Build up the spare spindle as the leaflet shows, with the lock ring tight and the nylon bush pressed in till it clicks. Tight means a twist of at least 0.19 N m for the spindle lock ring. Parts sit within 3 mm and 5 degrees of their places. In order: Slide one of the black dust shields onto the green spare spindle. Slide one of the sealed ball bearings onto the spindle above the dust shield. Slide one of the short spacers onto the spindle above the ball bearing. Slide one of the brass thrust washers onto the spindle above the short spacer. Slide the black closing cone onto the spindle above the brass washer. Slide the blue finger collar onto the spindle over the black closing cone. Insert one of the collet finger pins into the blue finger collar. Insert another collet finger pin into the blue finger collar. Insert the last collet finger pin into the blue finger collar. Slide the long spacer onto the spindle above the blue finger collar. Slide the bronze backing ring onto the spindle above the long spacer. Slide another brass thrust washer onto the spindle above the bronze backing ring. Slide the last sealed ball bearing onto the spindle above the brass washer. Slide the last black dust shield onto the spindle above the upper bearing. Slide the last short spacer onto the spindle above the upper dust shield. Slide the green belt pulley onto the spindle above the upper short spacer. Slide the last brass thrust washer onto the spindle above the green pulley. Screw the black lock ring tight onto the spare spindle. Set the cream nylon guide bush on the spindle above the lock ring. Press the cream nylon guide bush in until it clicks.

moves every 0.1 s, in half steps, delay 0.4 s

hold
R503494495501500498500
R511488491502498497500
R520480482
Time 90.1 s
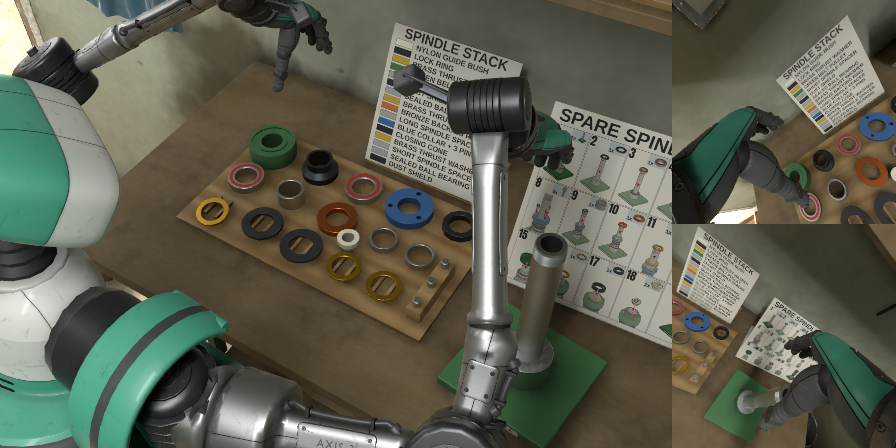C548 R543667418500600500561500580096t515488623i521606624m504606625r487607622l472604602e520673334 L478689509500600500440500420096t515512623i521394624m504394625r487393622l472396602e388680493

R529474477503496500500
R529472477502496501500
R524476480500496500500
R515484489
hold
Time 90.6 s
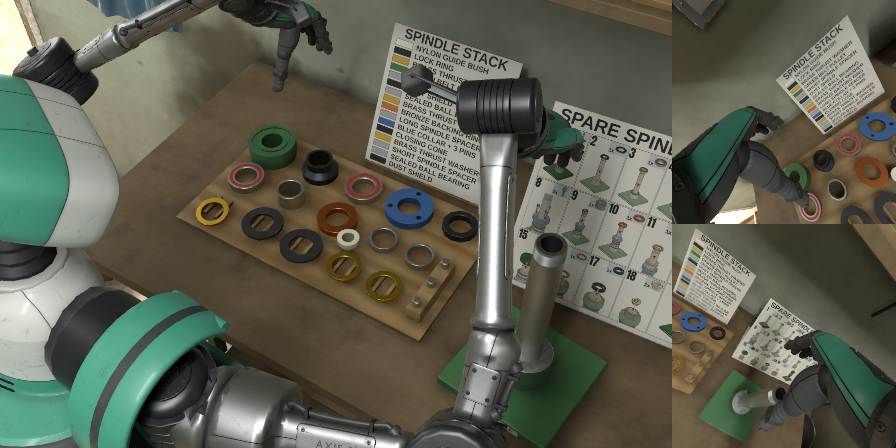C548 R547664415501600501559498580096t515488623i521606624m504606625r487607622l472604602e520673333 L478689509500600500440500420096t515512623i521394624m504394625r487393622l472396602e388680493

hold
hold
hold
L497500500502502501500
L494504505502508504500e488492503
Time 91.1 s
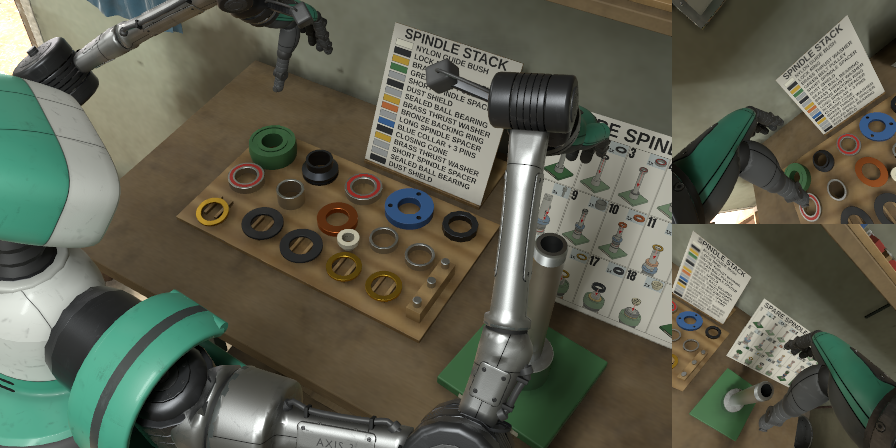C548 R551660412501600502558498582096t515488623i521606624m504606625r487607622l472604602e520672334 L478689509500600500440500420096t515512623i521394624m504394625r487393622l472396602e388680493

L487512511503514507500e477480508
L480518518500518510500e463470510
L467526526499522512500e452464512
L456528535498526513500e436458511
L443534542493526513500e425456508
L431536549489522509500e420458505
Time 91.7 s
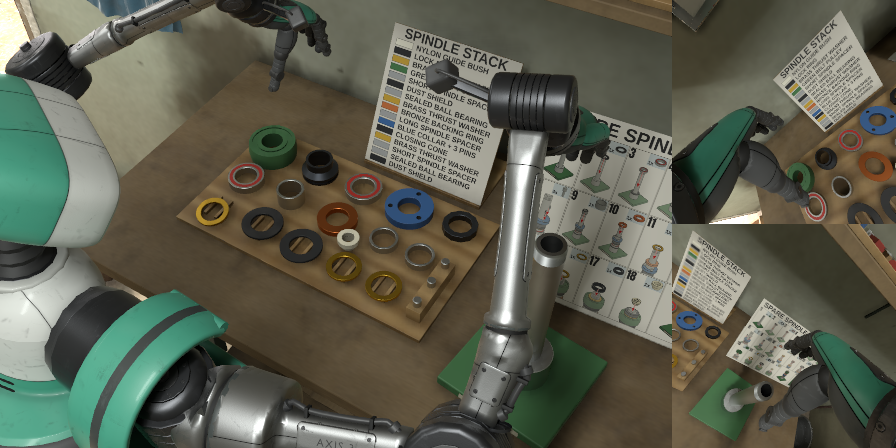C548 R551661412501600501558498581096t515488623i521606624m504606625r487607622l472604602e520672334 L476692511495600501433498426096t515512623i521394624m504394625r487393622l472396602e384677494

L420538556483518503500e411464500
L412536558480514493500e406466497
Re501496498 L408532560478508486500e402470489
L409526555477502481500e407480482
L414522551480496476500e412486479
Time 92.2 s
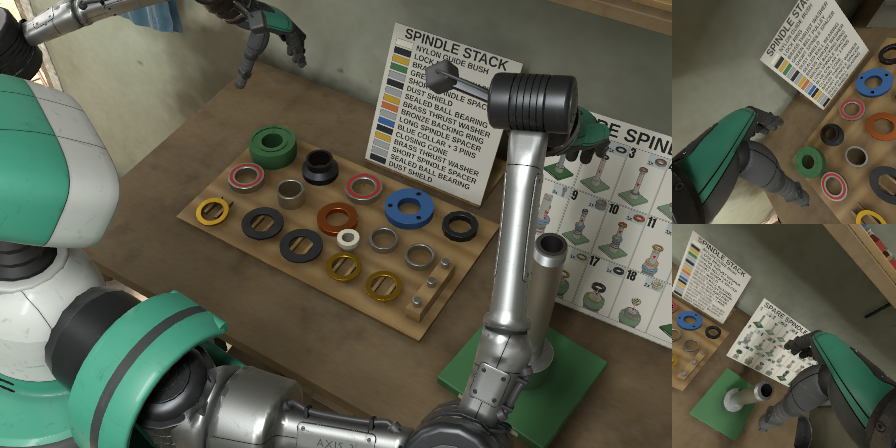C548 R551660412501600501558498581096t515488623i521606624m504606625r487607622l472604602e520672334 L461701522487599496420487442096t515512623i521394624m504394625r487393622l472396602e365666496

Re500500500 L420520546483492473500e419500479
L431514542485490472500e431504480
L443510535487490476500e445502480
L456510527490490480500e459508485
L470506518493492485500e473508490
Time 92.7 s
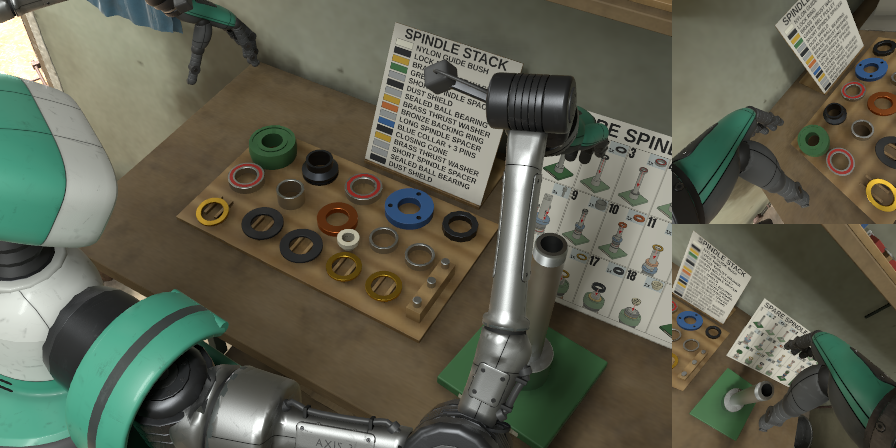C548 R550661412501600501558498582096t515488623i521606624m504606625r487607622l472604602e520673334 L439707535505598480417493445096t515512623i521394624m504394625r487393622l472396602e342662492

L485504511e485504494
L495502504500498497500e495498497
Le500498500
hold
hold
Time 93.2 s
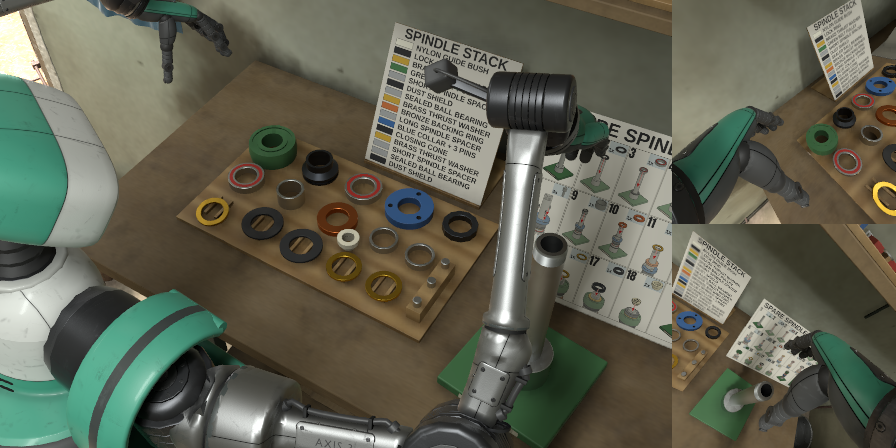C548 R550660412501600501558498581096t515488623i521606624m504606625r487607622l472604602e520672334 L429710541522594473421501439096t515512623i521394624m504394625r487393622l472396602e332663488

B500499500
B500493500
B500484500
B499473499
B499464499
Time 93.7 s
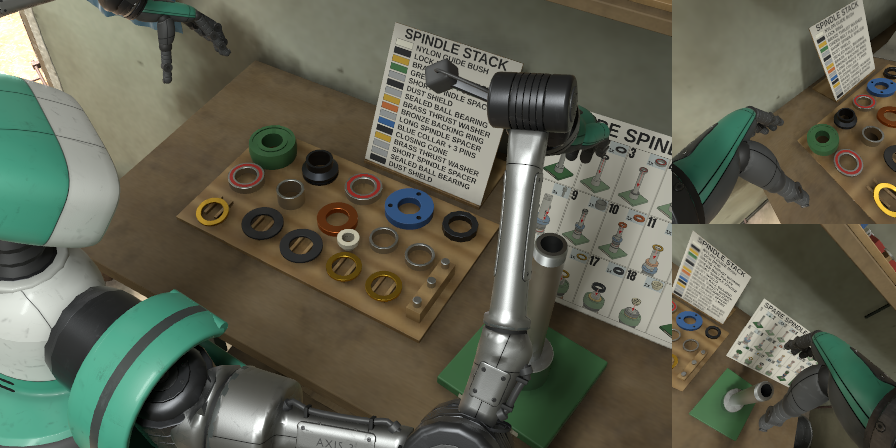C548 R550660412501600501558498582096t515488623i521606624m504606625r487607622l472604602e520672334 L429709541523594474421502439096t515512623i521394624m504394625r487393622l472396602e332663488

B498456499
B499450499
B498445499
B498441499
B498439499
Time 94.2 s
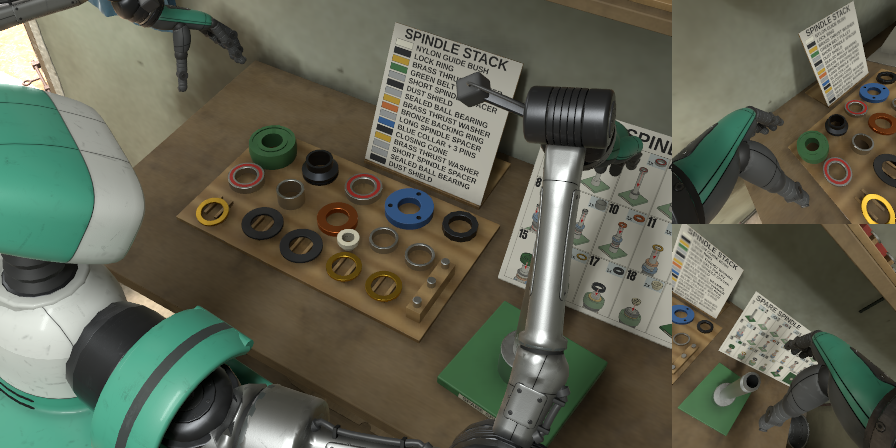C548 R562660403501600501558498581096t515488623i521606624m504606625r487607622l472604602e531672325 L441709532523594474421502439096t515512623i521394624m504394625r487393622l472396602e344663479

B499439498
B498441498
B498444499
B498449499
L497500500500500500500 B499456499
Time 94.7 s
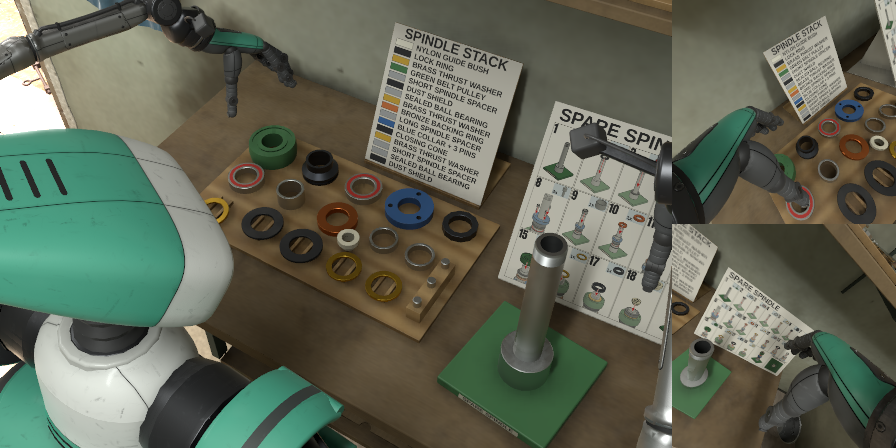C548 R585660383501600502558498581096t515488623i521606624m504606625r487607622l472604602e554672305 L465709513522594474420502440096t515512623i521394624m504394625r487393622l472396602e367663461

B499463499
B500472500
L495502504 B500482500
B500492499
hold
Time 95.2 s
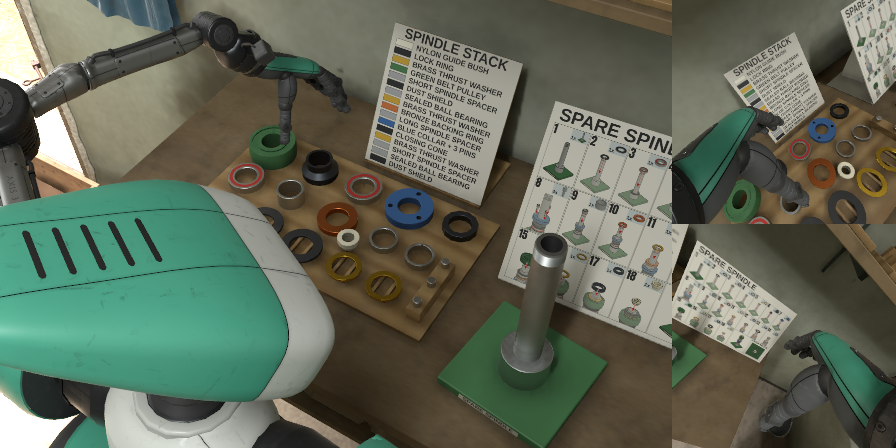C548 R605661366501600502559498581096t515488623i521606624m504606625r487607622l472604602e573672289 L485709496522594474420502440096t515512623i521394624m504394625r487393622l472396602e387663445

hold
hold
hold
hold
hold
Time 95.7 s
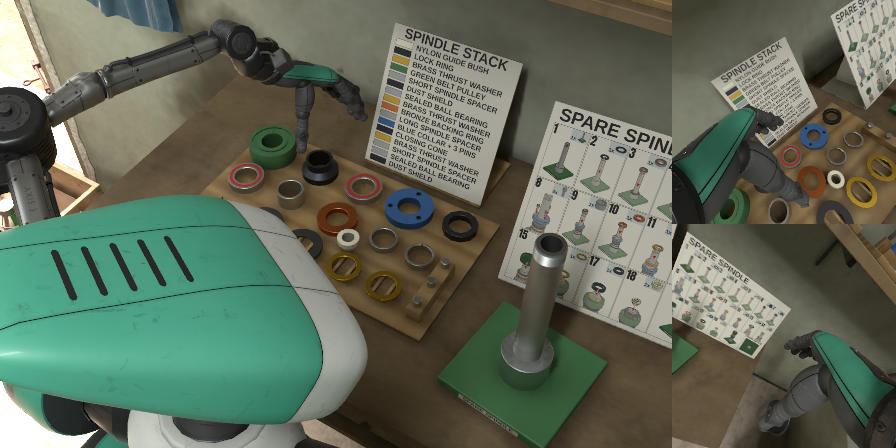C548 R608660364501600501559498581096t515488623i521606624m504606625r487607622l472604602e577672285 L488710494522594473420502440096t515512623i521394624m504394625r487393622l472396602e391663442

Li498500500m500512501r500507501l500501501
Li496500500m500543488r500533498l502518507
Li495500500m501559464r501561474l505549500
Lm502544455r502555453l507563474
Li498500500m502520465r500531451l504544454
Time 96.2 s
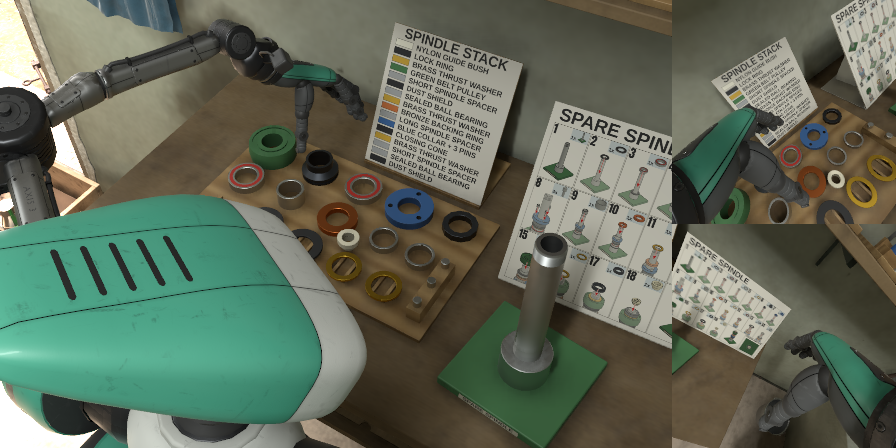C548 R608660363501600501559498581096t515488623i521606624m504606625r487607622l472604602e577672285 L489710494522594473420502440096t515512623i521394624m504396626r488395622l472396602e391663442

Lr500508472l501516460
Lm500502493r501501488l500501482
Lm500501495r501500495l500500494
L490506500t500495501i500505501l501500496
L472522502498502499500t500490501i500510501l501499497e480528498
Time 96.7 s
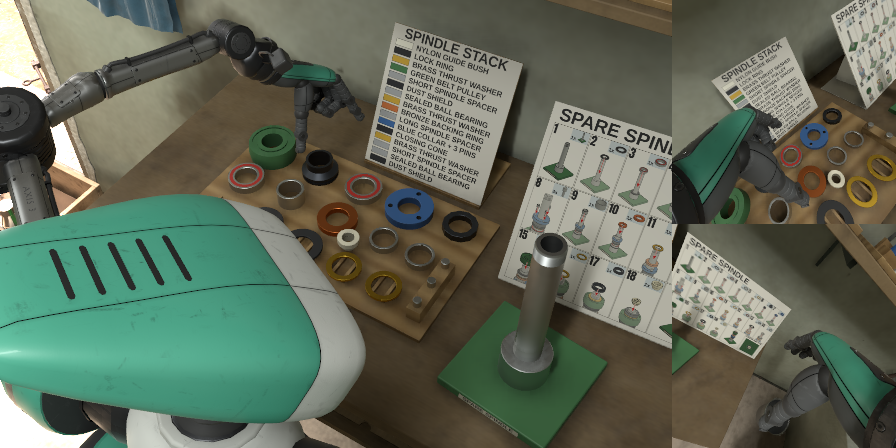C548 R608660363501600501559498581096t515488623i521606624m504606625r487607622l472604602e577672285 L488710494522594473420502440072t515512623i516395624m506456579r489460571l478462567e391663442

L448540507495508497500t500487503i500512503m500500499r500500499l501499498
L426556511489516495500t500498500i500503500m500499500
L414568510487526493500t500495501i500506501
L410580509486532492500t500480500i500521500m500500498r500499498l500500498
L416584504486532492500t499500500i500499500m500501500r500500501l500500501
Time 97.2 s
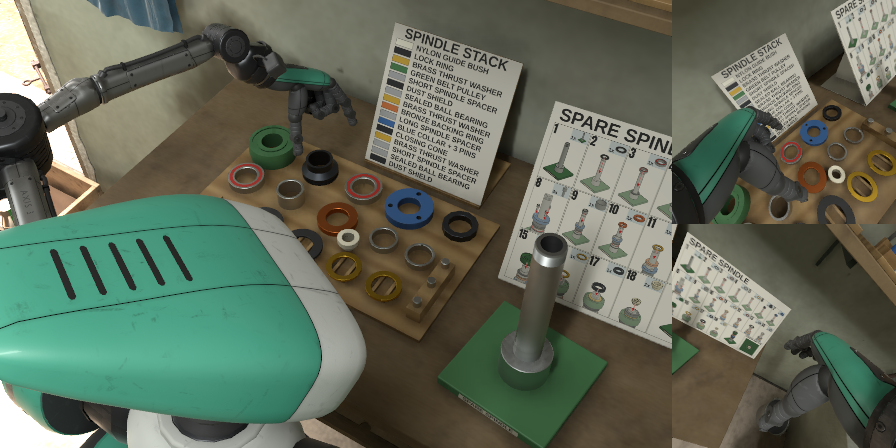C548 R608660363501600502559498581096t515488623i521606624m504606625r487607622l472604602e577672285 L483714494522593472419502442058t515503625i516404626m506457574r490460566l479461560e387668441

L425584498487528493500t500505499m500500501r500500501l500500501
L437574495491522496500
L453558493494514498500
L469538492496508499500
L485518494
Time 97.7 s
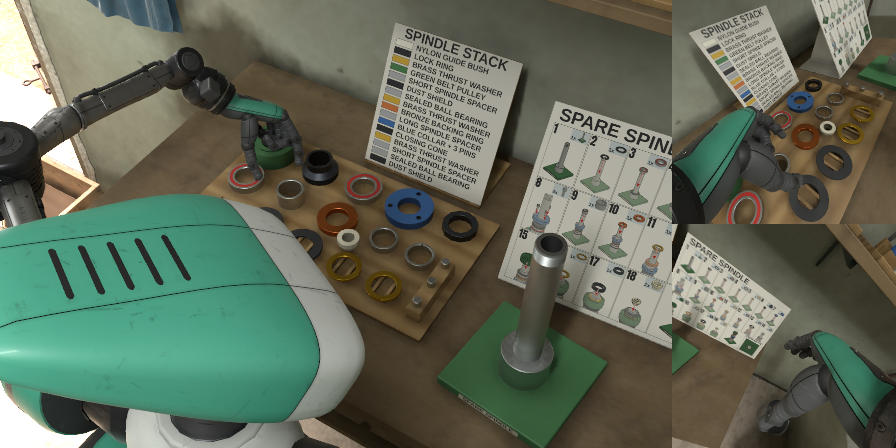C548 R608660363501600501559498581096t515488623i521606624m504606625r487607622l472604602e577672285 L462734495519588456407502463049t515497626i515409627m506457574r490460566l479461560e384677441

L496504499
hold
hold
L503518492
L503536485
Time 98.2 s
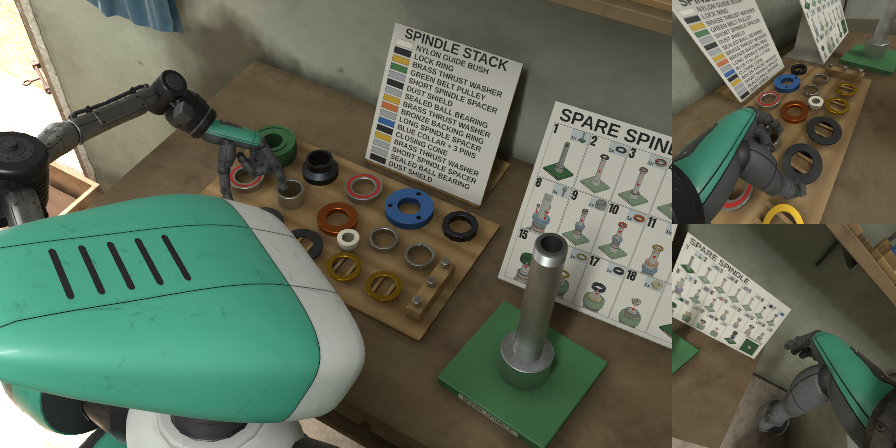C548 R608660363501600501559498581096t515488623i521606624m504606625r487607622l472604602e577672285 L454742493517586452405502470056t515502625i516405626m506456575r490460566l479461560e385680441

L505548479500498500500
L506548477
L505542479
L503532485
L502516494
hold
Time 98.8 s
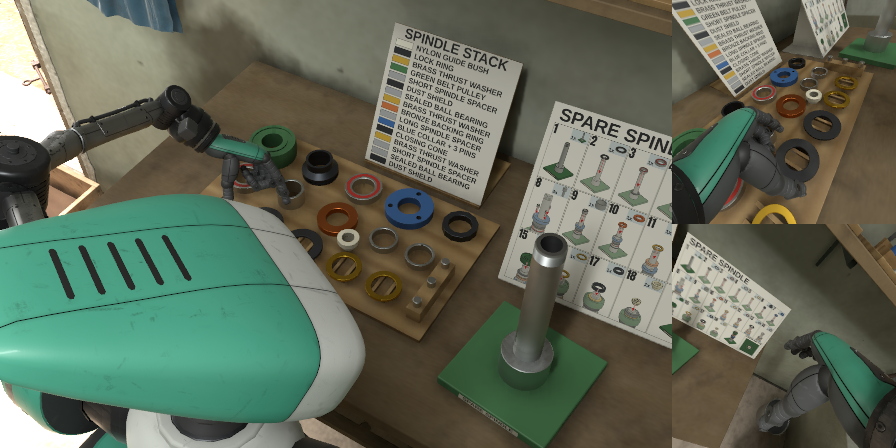C548 R608660363501600501559498581096t515488623i521606624m504606625r487607622l472604602e577672285 L456751490517586452405501469056t515502625i516405626m506456575r490460566l479461560e384682441

L500500500
hold
Lt499498500i499501500
Lt499492500i499506500
Lt500489500i500510500
Lt499489500i500509500
Lt499498500i501500500m500500499
Lt499494500i500504500m500500498r500500498l500500498
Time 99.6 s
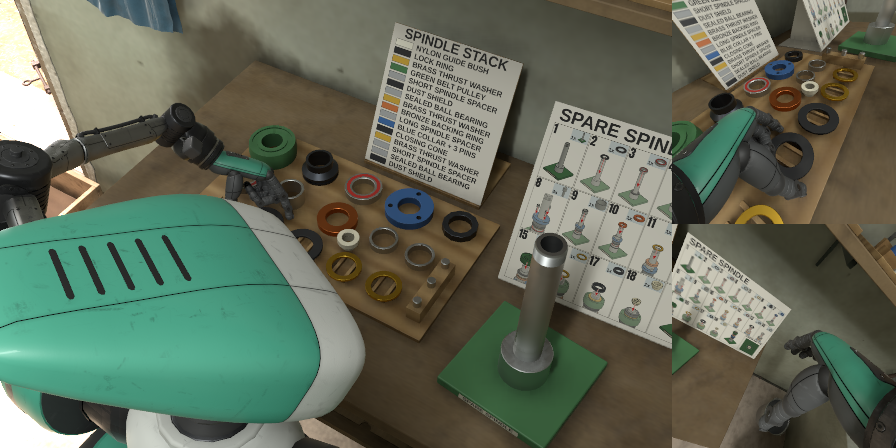C548 R608660363501600501559498581096t515488623i521606624m504606625r487607622l472604602e577672285 L456755488517586452405501469056t515502625i515406626m506456575r490460566l479461560e384683441

Lt500488500i501510500m500500497r500500497l501500497
Lt500486500i501512500m500500497
Lt500484500i501514500m500500497r500500497l501499497
Lm500500497r500500497
L501498498m500500497l500500498
L503484500m500500497r500500497l500500498
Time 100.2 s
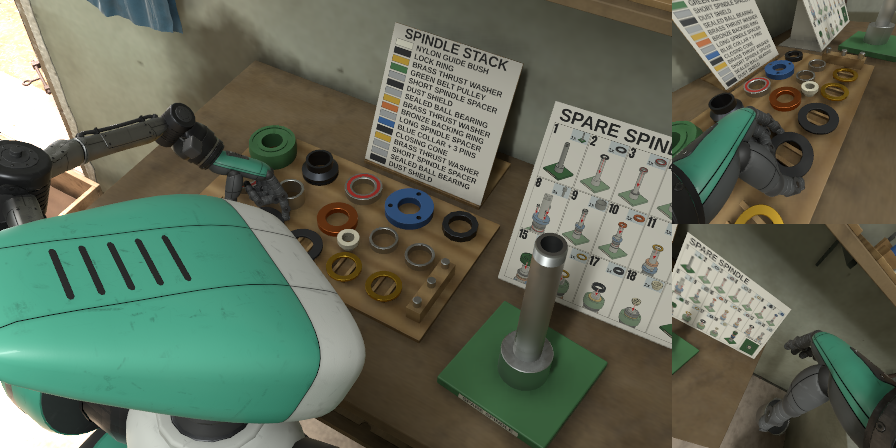C548 R608660363501600501559498581096t515488623i521606624m504606625r487607622l472604602e577672285 L456755488517586452405501469045t516495625i515412626m506456572r490460564l479461558e384683441

L509466501m500500497l500500498
L528448503
L552438503500502500500m500500497r500499497l500499498
L577430499500504500500
L595426492500508500500
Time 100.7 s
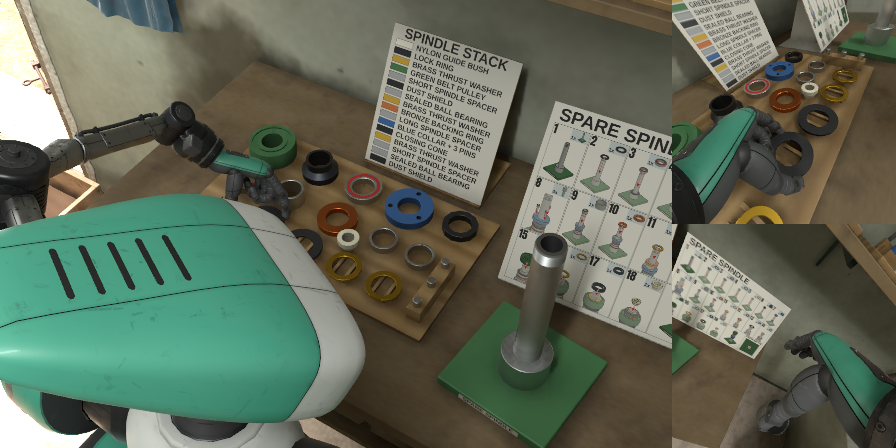C548 R608660364501600501559498581096t515488623i521606624m504606625r487607622l472604602e577672285 L457752488517586452405501469044t516494625i515412626m506456567r490460560l479460554e383683440

L602422485500508500500t501486499i500515499m500499498r499499499l500499499
L601422476500508500500
L596422466500508500500
L592422458501508498500i501514500r500498499e545464513
L589422451501508498500
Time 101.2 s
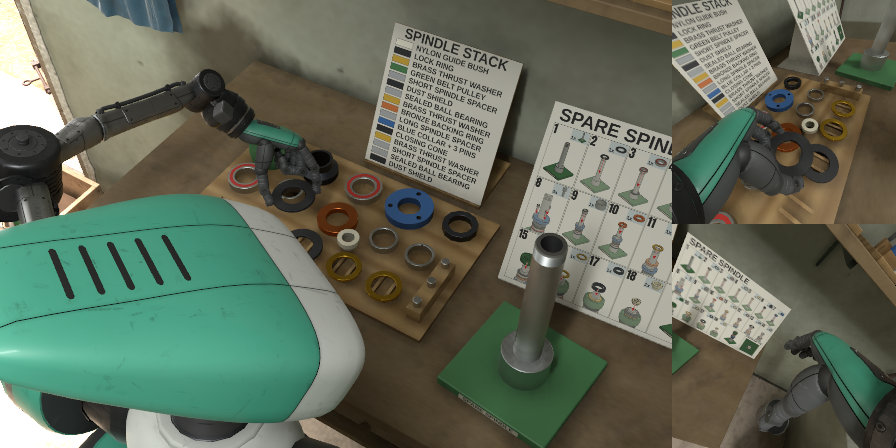C548 R608660363501600501559498581096t515488623i521606624m504606625r487607622l472604602e577672285 L476735487515586452404501473044t516494625i515412626m506456564r490459557l478459552e392678445

L586422446500508500500
L581426438500508500500
L579424434500506500500
Re499500502 L577426430500506500500e542460500
L574428425500506500500e544460497
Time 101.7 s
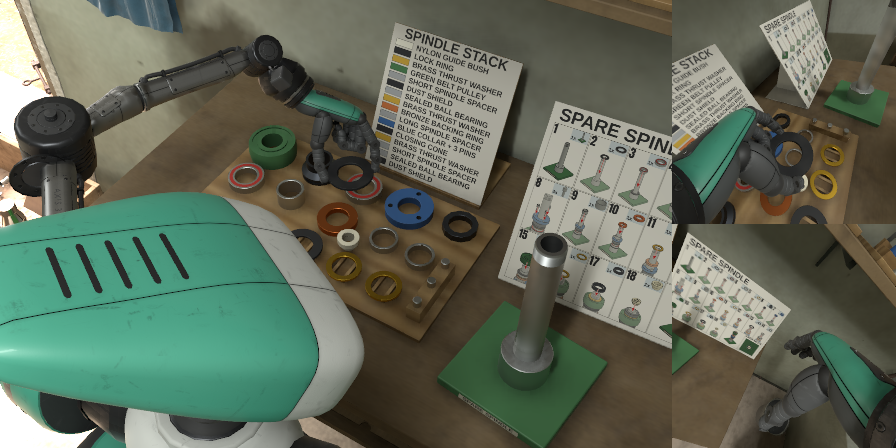C548 R608660363501600501559498581096t515488623i521606624m504606625r487607622l472604602e577672285 L500715476511586451402502480045t516494624i515413626m506455563r490457556l478458551e404671448

L573430419500506497500e545460495
L571434415498506499500e546466494
L567436413500506500500e551458490
L567442410500506500500e549460486
L568448406e555464485
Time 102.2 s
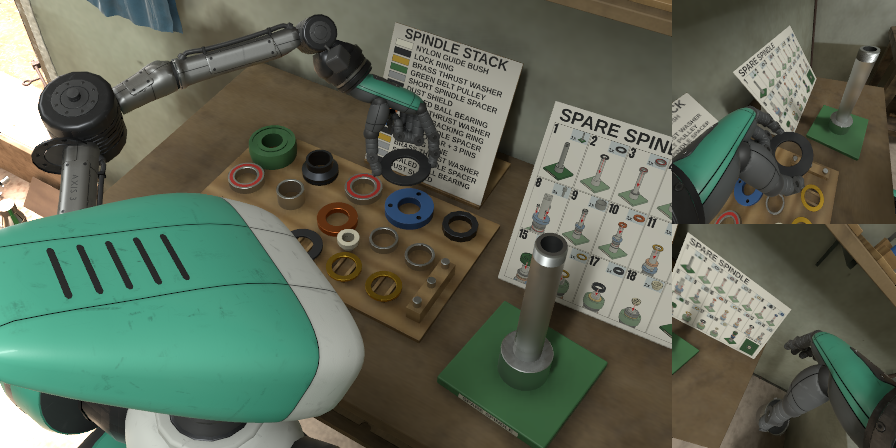C548 R608661363501600501559498581096t515488623i521606624m504606625r487607622l472604602e577672286 L520696458508586450401502486045t516494624i515412626m506455563r490457556l478458551e415661448

L568454401500504500500e557468482
L571464401
L571472401
L568486409500500497500
L563496419
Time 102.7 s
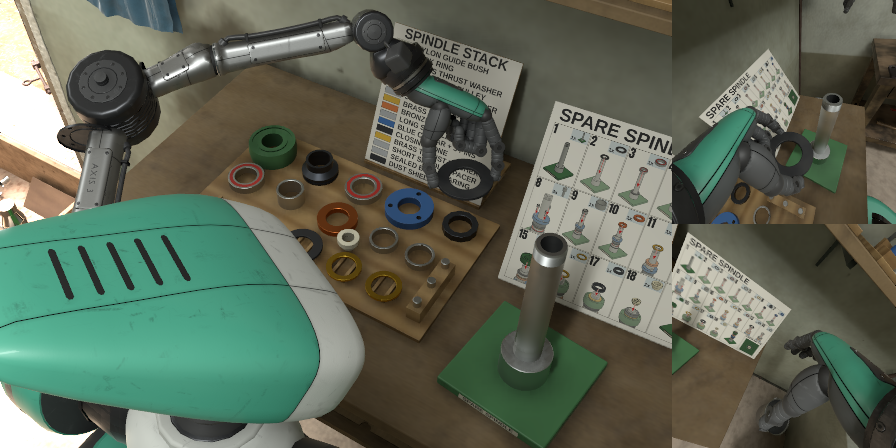C548 R608660363501600501559498581096t515488623i521606624m504606625r487607622l472604602e577672286 L538682435506586450400501491045t516494624i515412626m506455563r490457556l478458551e429652445

L551506438
L539508456
L521512478500500500500
L507514493
L500510500
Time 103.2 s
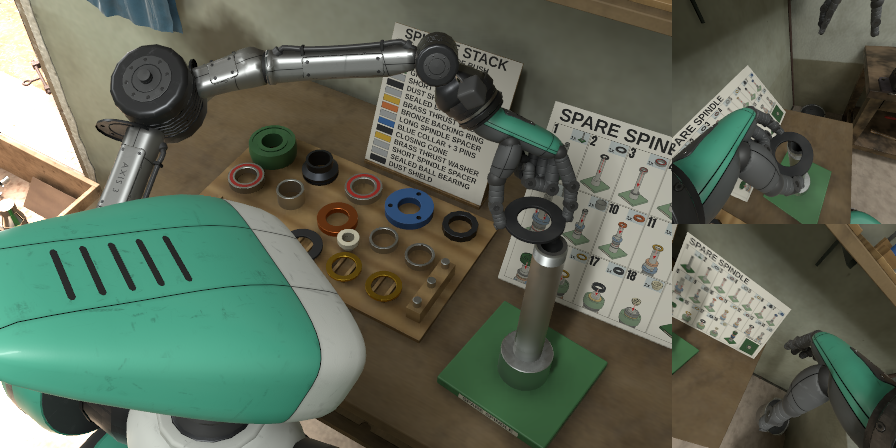C548 R608660363501600501559498581096t515488623i521606624m504606625r487607622l472604602e577672286 L555679413506586450400502492045t516494624i515412626m506455563r490457556l478458551e444648439

hold
hold
hold
hold
hold
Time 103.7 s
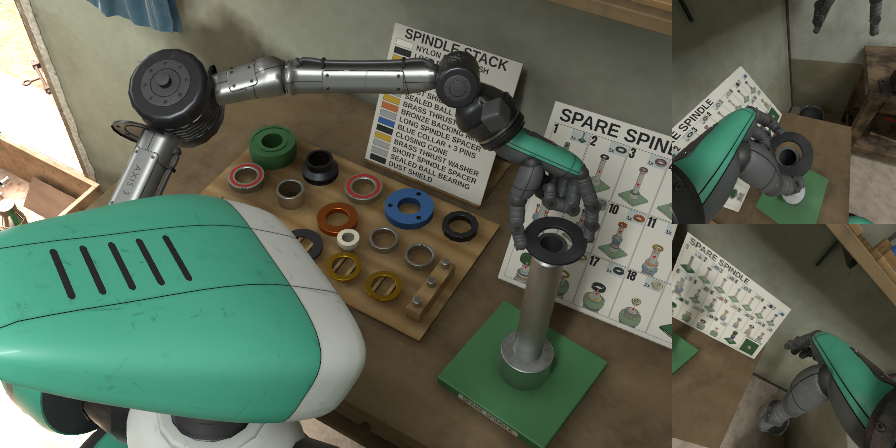C548 R608660363501600501559498581096t515488623i521606624m504606625r487607622l472604602e577672286 L558681410506586450400502492045t516494624i515412626m506455563r490457556l478458551e447648438

L497498500
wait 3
L500506503500508500500
L499514504500518500500
L502516504500530500500
L504514501500538500500
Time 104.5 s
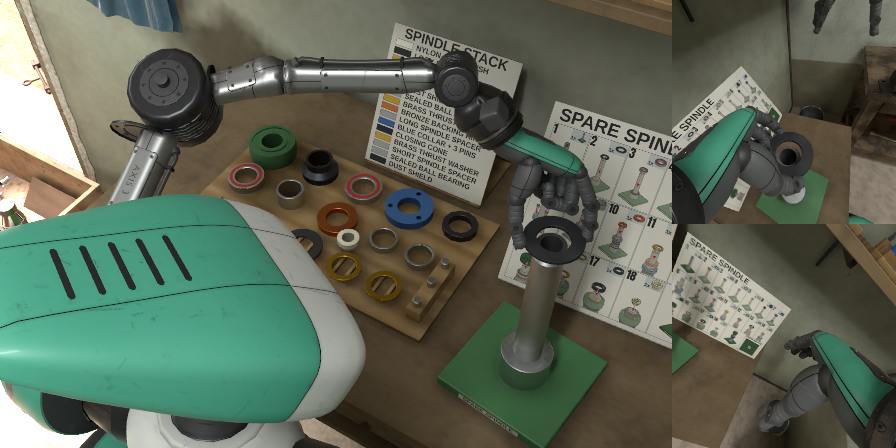C548 R608660363501600501559498581096t515488623i521606624m504606625r487607622l472604602e577672286 L558681410506586450400502492045t516494624i515412626m506455563r490457556l478458551e447648439

L506510499500544500500
L504510498500542500500
L501506498497526500500t499486500
hold
L498498499500502500500
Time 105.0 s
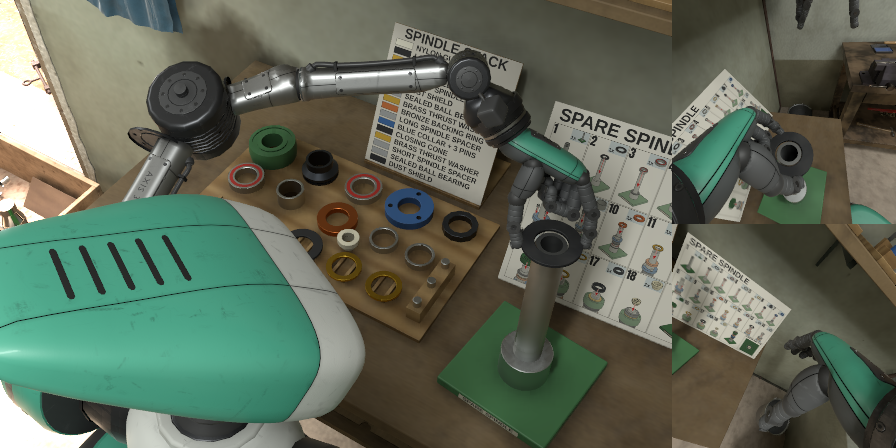C548 R608660364501600501559498581096t515488623i521606624m504606625r487607622l472604602e577672286 L558684411494586450401502514045t516494624i515412626m506455563r490457556l478458551e455657438

hold
hold
L500506503490500503500e508524503
L502516504483502507500e514544500
L502534504485502507500t501485499e513546502
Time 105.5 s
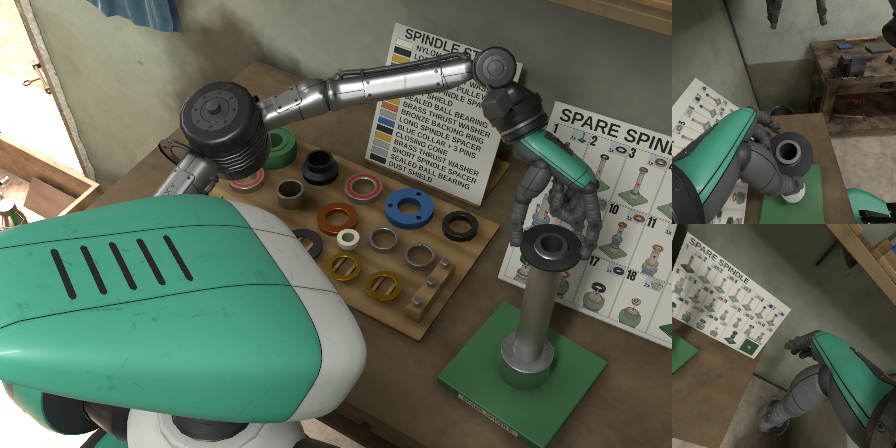C548 R608660363501600501559498581096t515488623i521606624m504606625r487607622l472604602e577672286 L558685411486586451405502530045t515494625i515413626m506455563r490457556l478458551e460660436

L502548501493502503500e504536505
L500570500498502499500e497538510
L500586500500504500500e495538507
L500596500500504500500
L500596500500504500500
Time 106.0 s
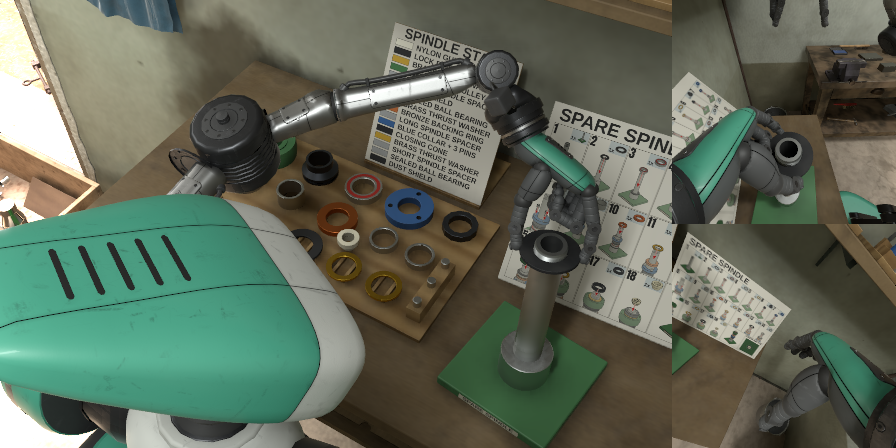C548 R608660363501600501559498581096t515488623i521606624m504606625r487607622l472604602e577672286 L558690411483581444405501531045t515494625i515412626m506455563r490457556l478458551e462668437

L500596500
L500594500501504498500
L500594500501504498500t501486500e506544495
L500594500500504500500e510540490
L500584500
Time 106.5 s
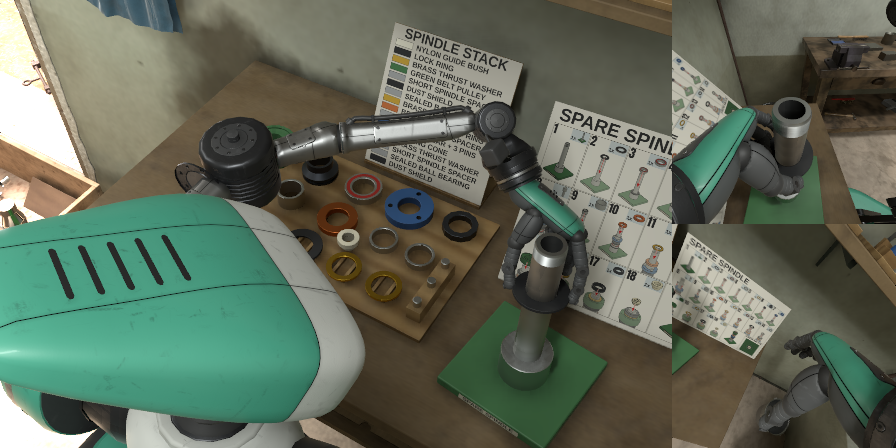C548 R608660363501600501559498581096t515488623i521606624m504606625r487607622l472604602e577672285 L558713411481581444406501534045t515494624i515412626m506455563r490457556l478458551e462680438

L500570500500502500500
L498548499
L498530499
L500512500
hold
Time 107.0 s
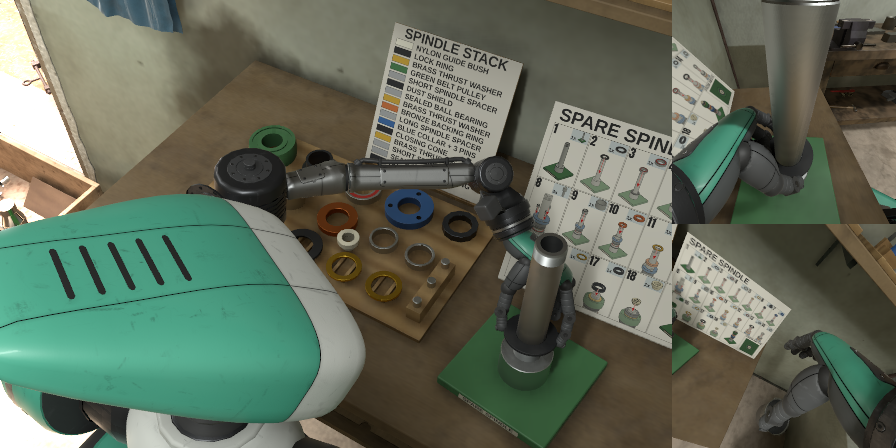C548 R608660363501600501559498581096t515488623i521606624m504606625r487607622l472604602e577672286 L558736411480581445407502537045t515494625i515412626m506455563r490457556l478458551e464691436

hold
Lt501489500i501511500
Lt500496500i500504500
Lt500501500i500499500
Lt500501500i500499500
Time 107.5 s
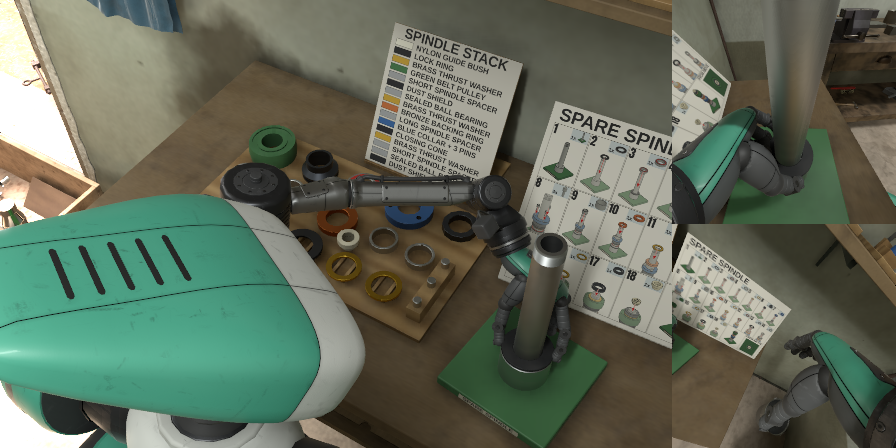C548 R608660363501600501559498581096t515488623i521606624m504606625r487607622l472604602e577672286 L558742411479581445407502537045t516494625i515412626m506455563r490457556l478458551e465693435

Lt500502500i500498500
Lt500502500i500498500
Lt500506500i500495500m500501502r500501501l500501501
Lt499506500m500501505r500501502l500500503
Lm500502507r500502506l501502505
Li500498500m500501507r500501504l500501503
Lm500500506r500503504l501502505
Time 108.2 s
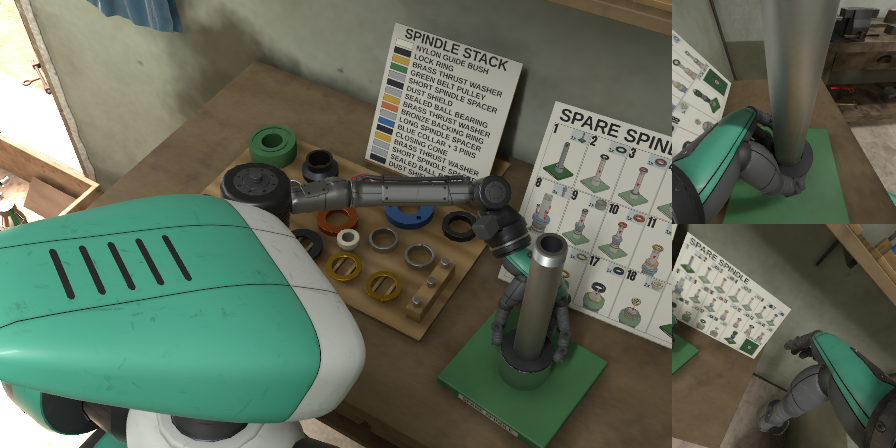C548 R608660363501600501559498581096t515488623i521606624m504606625r487607622l472604602e577672286 L558742411479581445407501537049t516497625i515409626m506455563r490457556l478458551e465693435

Lr500502504
L500496503m500499503
L504492525l500500502
L507484552m500500501r500499501
L495478580r500499501
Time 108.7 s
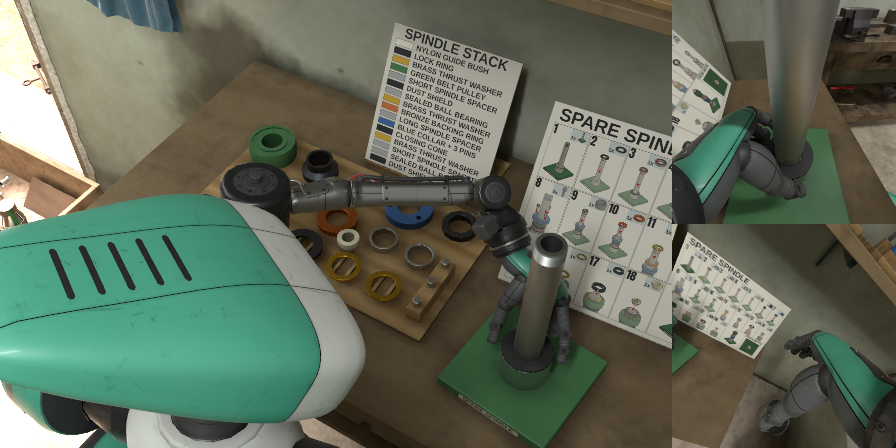C548 R608660363501600501559498581096t515488623i521606624m504606625r487607622l472604602e577672286 L558742411479581445407501537057t515502625i515404626m506457572r490460562l478461557e465693435

L476476596r500499501
L450476607504502498500e481480516
L429476606507502497500r500500501e456478537
L414478603510500497500e428480552
L407484596511498495500e416486553
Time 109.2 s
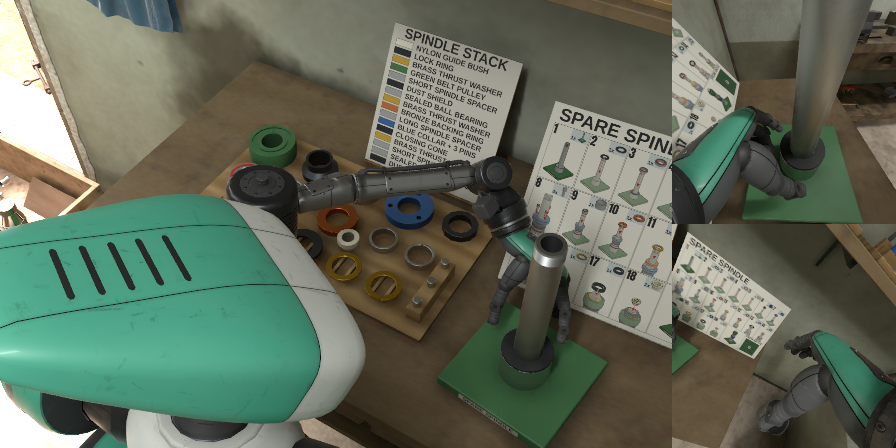C548 R608660363501600501559498581096t515488623i521606624m504606625r487607622l472604602e577672286 L558739420479581445407501537057t515502625i515404626m506456574r490460565l478461560e468692433

L402488592513498495500e409486548
L397490589513498495500e406486541
L395494585513500495500e412488533
L395496582513500495500e414490524
L393498581513498495500e416492518
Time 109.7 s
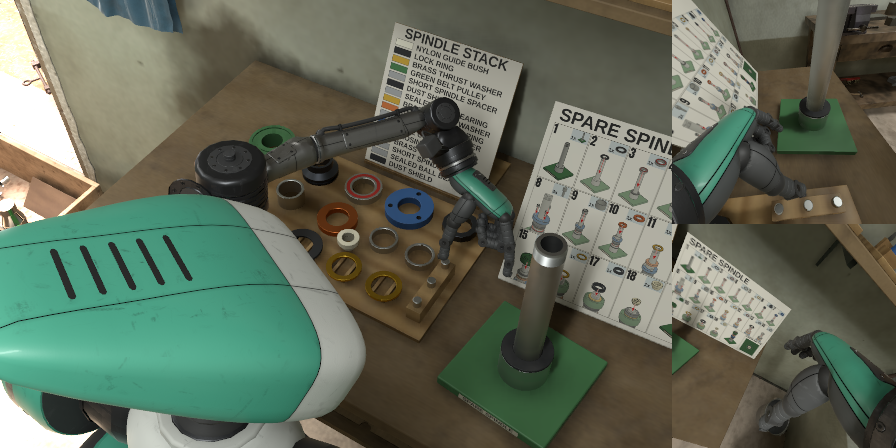C548 R608660364501600502559498581096t515488623i521606624m504606625r487607622l472604602e577672285 L537734449482585451407502537057t515502625i515404626m506456574r490460566l478461560e450687445

L391498580513498495500e420494512
L391500580515498496500e425494505
L391502577516498494500e429494503
L391506577516498494500e434496499
L391508577516498494500e442498498
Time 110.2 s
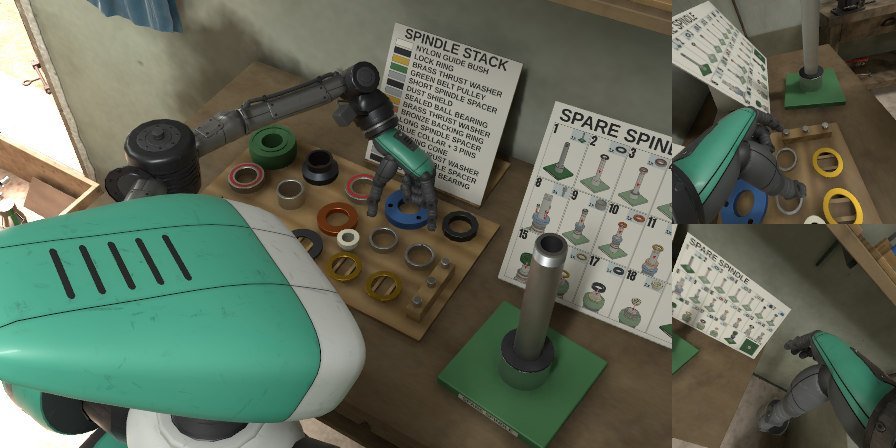C548 R608660363501600502559498581096t515488623i521606624m504606625r487607622l472604602e577672286 L510733471488592462406502535057t515502625i515404626m506456574r490460566l478461560e427684451

L391510577516498494500e449500495
L389510576516498494500e457502494
L391514577517498493500e466502493
L392516575519498494500
L399522568519498494500
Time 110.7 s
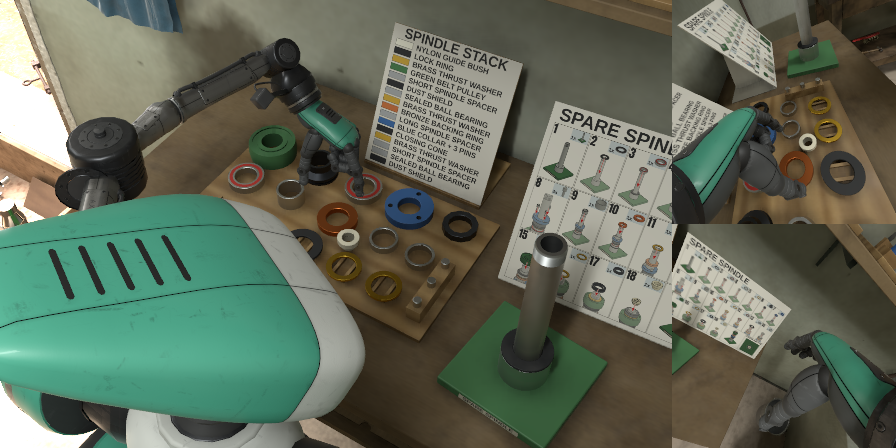C548 R608660363501600501559498581096t515488623i521606624m504606625r487607622l472604602e577672286 L482734491493597475406502534057t515502625i515404626m506456574r490460566l478461560e410684450

L415520560519500494500
L435524547518500496500
L457522533515500496500
L477514518
L494504505
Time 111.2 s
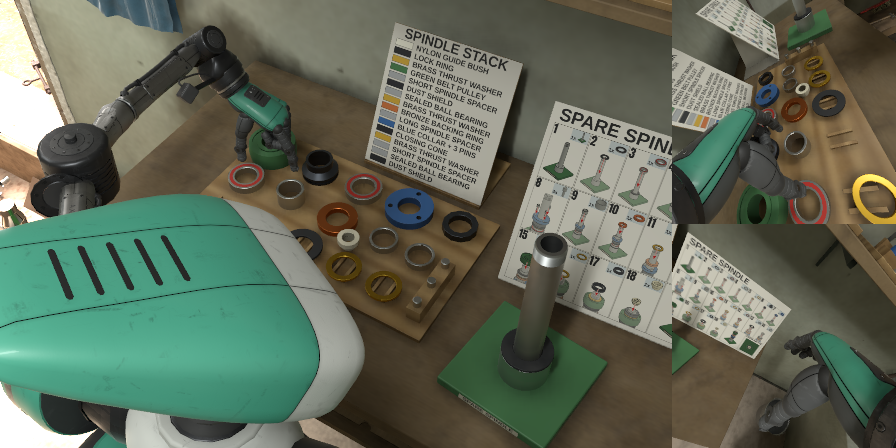C548 R608660363501600501559498581096t515488623i521606624m504606625r487607622l472604602e577672285 L457738508499599489405502532057t515502625i515404626m506456574r490460566l478461560e405685449

L500500500502500501500
hold
hold
L501516498t500498500i500502500
L501534498
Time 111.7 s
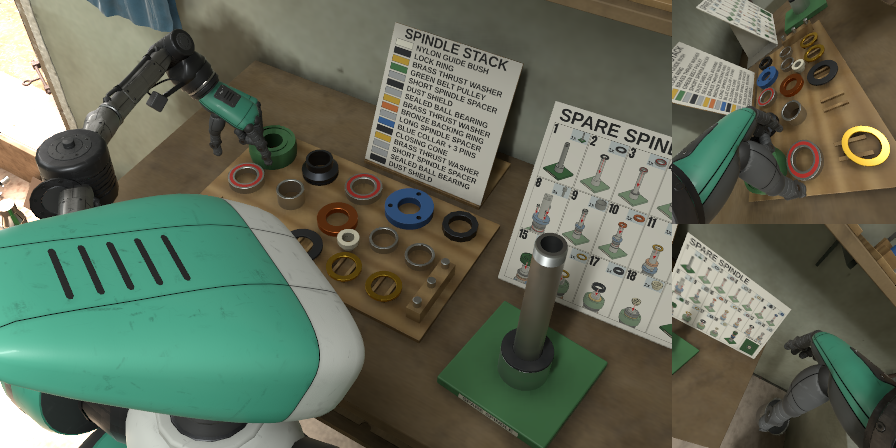C548 R608660363501600501559498581096t515488623i521606624m504606625r487607622l472604602e577672285 L447742516502600499405502532057t515502625i515404626m506456574r490460566l478461560e403686448

L500548497t500493501i500506501m500500498r500500498l501500498
L498548499t500501500i500499500m500501500r500499500l501500500
L498542499t500496500i500504500m500500499r500500499l500500499
L500532500t500501499i500498499m500500501r500500501l500500501
L500516500t500498500i500501500
